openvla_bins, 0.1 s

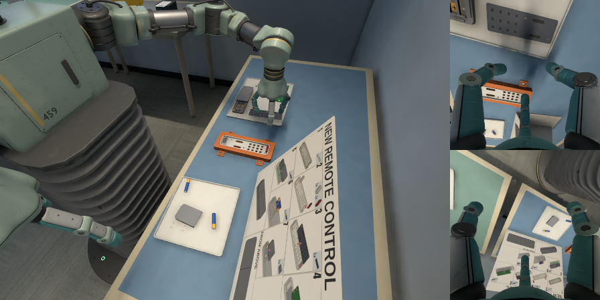R -234 132 309, 6 66 75, 39 -71 59, 142, tips 0 -82 147, 71 41 147, -71 41 147. L 153 -123 796, 6 66 75, 91 -35 24, 74, tips 0 48 147, 38 -22 147, -38 -22 147. Base. Camera 598, -6 -66 -75

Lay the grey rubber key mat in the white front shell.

128 128 128 128 128 128 255 128 128 128 128 128 128 128 128 128 129 121 136 128 132 133 119 128 128 128 126 129 128 131 130 128 128 128 128
